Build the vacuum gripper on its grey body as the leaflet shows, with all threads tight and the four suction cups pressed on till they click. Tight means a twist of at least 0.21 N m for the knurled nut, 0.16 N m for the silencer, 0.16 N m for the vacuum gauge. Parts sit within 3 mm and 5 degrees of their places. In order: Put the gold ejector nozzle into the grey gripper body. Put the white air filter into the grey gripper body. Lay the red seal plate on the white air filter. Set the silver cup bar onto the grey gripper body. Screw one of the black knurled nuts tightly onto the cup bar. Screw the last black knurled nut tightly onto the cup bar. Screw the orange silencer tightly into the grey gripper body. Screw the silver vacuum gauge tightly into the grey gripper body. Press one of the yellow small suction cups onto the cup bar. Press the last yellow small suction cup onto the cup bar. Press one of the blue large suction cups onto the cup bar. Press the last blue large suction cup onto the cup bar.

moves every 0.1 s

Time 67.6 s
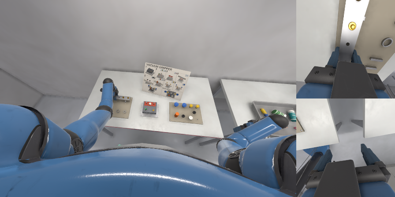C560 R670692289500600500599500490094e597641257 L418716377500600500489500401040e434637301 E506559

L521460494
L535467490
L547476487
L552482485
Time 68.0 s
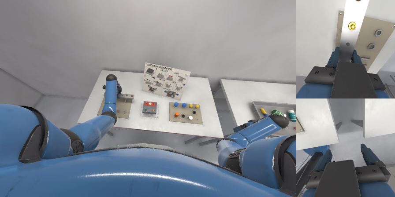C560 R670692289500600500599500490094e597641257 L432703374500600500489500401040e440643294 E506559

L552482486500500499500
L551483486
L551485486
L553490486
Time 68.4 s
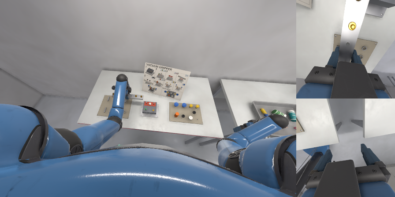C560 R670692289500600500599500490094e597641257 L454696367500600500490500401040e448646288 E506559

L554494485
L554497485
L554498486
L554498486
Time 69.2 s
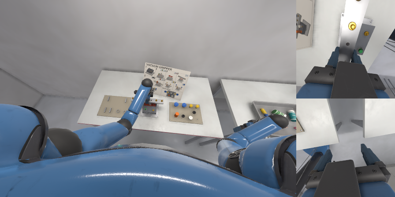C560 R670692289500600500599500490094e597641257 L498695355500600500490500401040e463646284 E506559

L514499496
L506499498
L502498499
hold
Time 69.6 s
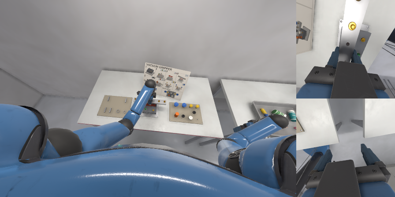C560 R670692289500600500599500490094e597641257 L502695354500600500490500401040e464646284 E506559

L500498500
hold
hold
L501504499
L501509499
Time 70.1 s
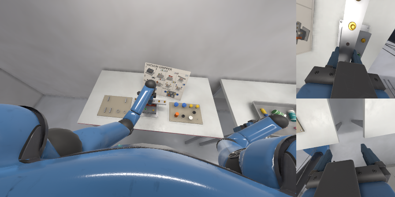C560 R670692289500600500599500490094e597641257 L502697354500600500489500401040e464646284 E506559

L500509500
L500505500
L500502500
hold
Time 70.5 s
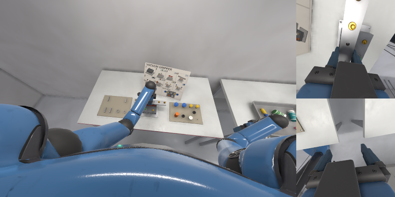C560 R670692289500600500599500490094e597641257 L502700354500600500489500401040e464646284 E506559

hold
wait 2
L500503499
L500509499
L499512499
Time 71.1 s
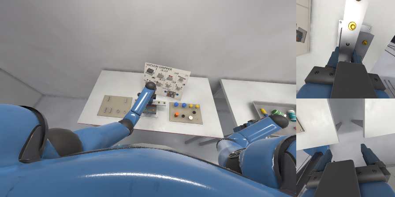C560 R670692289500600500599500490094e597641257 L502701354500600500489500401040e464646284 E506559

L499511500
L500508500
L500504500
hold
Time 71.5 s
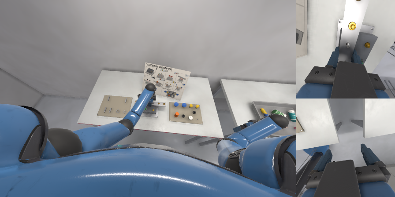C560 R670692289500600500599500490094e597641257 L502706354500600500489500401040e464646284 E506559

hold
hold
R500500500500500500460 L500501499500500500519
R500499500500500500460
R500499500500500500460
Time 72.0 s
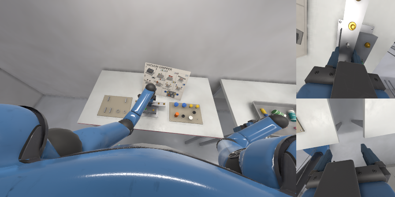C560 R670692289500600500599500490094e597641257 L502706355500600500489500401040e464646284 E506559

hold
R500500500500500500460
R500500500500500500472 L500500500
hold
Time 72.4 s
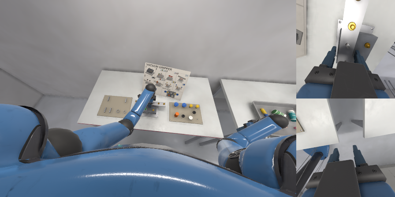C560 R670692289500600500599500490046e597641257 L502706354500600500489500401059e464646284 E506559

hold
R498499500 L500498500
R492501503500497500500 L500488500
R485503506500492500500 L498478500500499500500
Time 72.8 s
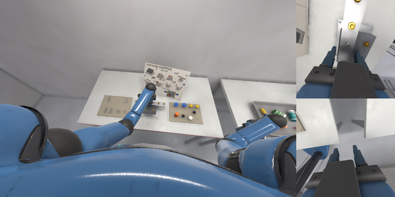C560 R669692290500600500600500491046e596642257 L502704354500600500489500401059e464646284 E506559

R475504511500487500500 L487472499500495500500
R466505515500484500500 L473473497500491500500
R463506516500483500500 L458483496500487500500
R462506516500483500500 L448494495500483500500
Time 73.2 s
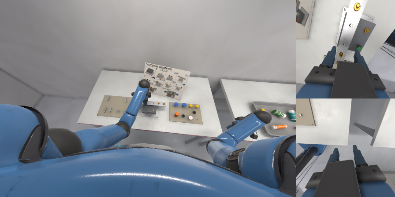C560 R653695297500600500599500517046e586647257 L488694353500600500505500400059e459648281 E506559

R463506516500483500500 L445500495499481500500
R463506516500482500500 L446501495499482500500
R464507516500482501500 L446500495500482501500
R464507516500483501500 L446500495500481501500
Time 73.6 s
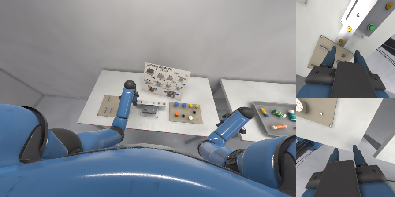C560 R639697303500600499592500540046e576650255 L468694351500600500530500405059e451651275 E506559

R464507516501483500500 L446500495500481500500
R463507516501482500500 L446500495500482500500
R463506517500482501500 L445500495500482501500
R464506517500483501500 L445500494500482501500
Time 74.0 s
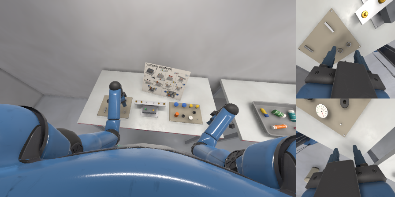C560 R621701311500600500576500566046e568653254 L441694349501600500558500419059e445653271 E506559

R463507516500483500500 L446500495500482501500
R464507516500482500500 L448499496499482501500
R464507516500482501500 L454499496500484501500
R464506517501483501500 L462500497500488501500
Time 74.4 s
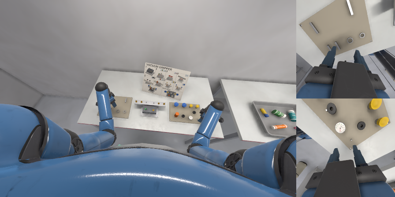C560 R607703318500600499558500582046e562654252 L421694347500600500575500434059e440652271 E506559

R463506516501483500500 L475500498500492500500
R464506516500482500500 L486499499500495500500
R464507516500482501500 L493499499500497501500
R465506516500484501500
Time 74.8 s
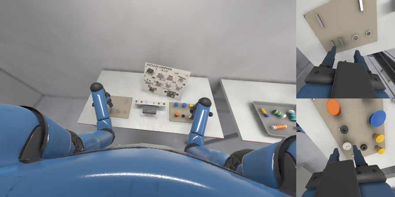C560 R589707326500600500531500595046e559654252 L413694347500600500581500441059e438652272 E506559

R470505513500486500500 L500500500
R476504511501488500500 L500500500
R484503507501492501500
R491502504500496501500
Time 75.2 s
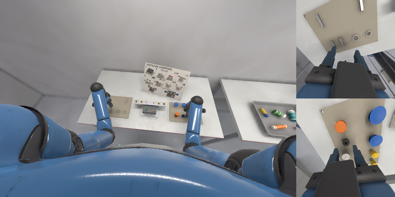C560 R580709330500600500516500599046e557654253 L413694347500600500581500441059e438652272 E506559

R496501502500498500500
R498500501
hold
hold
hold
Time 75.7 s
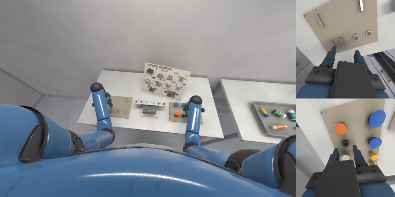C560 R579709330500600500515500599046e557654253 L413694347500600500581500441059e437652272 E506559

R500500500500497500500
R500501500500493500500
R500501500500488501500
R500501500500485501500
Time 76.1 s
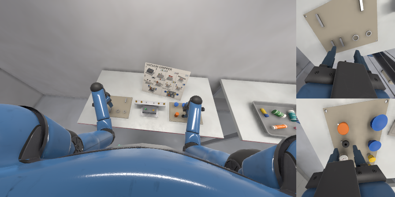C560 R579709330499600500501500600046e557654254 L413694347500600500581500441059e437652272 E506559

R501501500500483500500
R500501500500483500500
R500501500500483500500
R500503500500484500500
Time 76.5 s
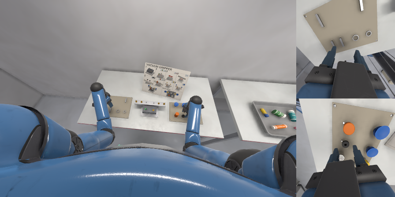C560 R579710331500600500476500597046e557654254 L413694347500600500581500441059e437652272 E506559

R500508500500486500500
R500515500500489500500
R500522499
R500525499
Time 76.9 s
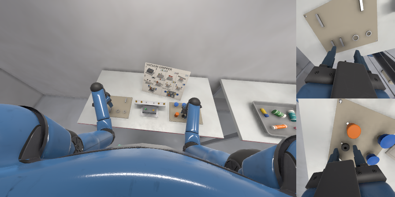C560 R579718330500600499463501593046e557654254 L413694347500600500581500441059e437652272 E506559

R500520499
R500511500501500500500
R500505500
R500502500
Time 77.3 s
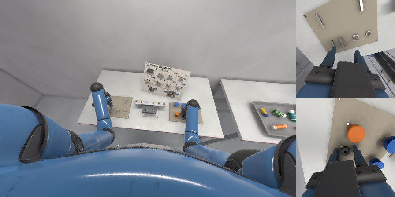C560 R579722331500600500463500593046e557654254 L413694347500600500581500441059e437652272 E506559

hold
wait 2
R500500500500500500460
R500500499500500500460
R500500499500500500460
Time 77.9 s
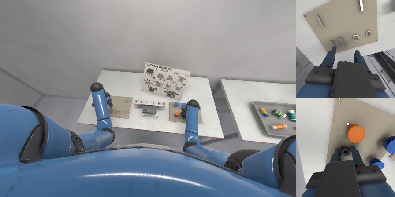C560 R579723330500600500463500593030e557654254 L413694347500600500581500441059e437652272 E506559

R500500500500500500463
hold
hold
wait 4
R500489499
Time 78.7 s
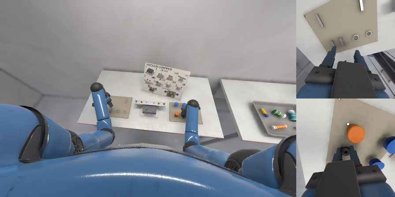C560 R579723331500600500463500593027e557654254 L413694347500600500581500441059e437652272 E506559

R499477500
R497466501500499500500
R492460502499497500500
R477465506499494500500
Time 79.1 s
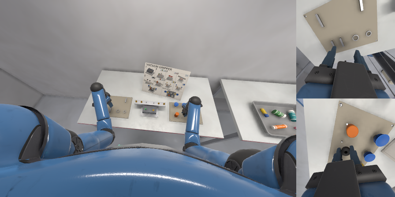C560 R577709331500600500462500592027e557654254 L413694347500600500581500441059e437652272 E506559

R461474511500490500500
R453479514500488500500
R452481514500488501500
R452482514500487501500
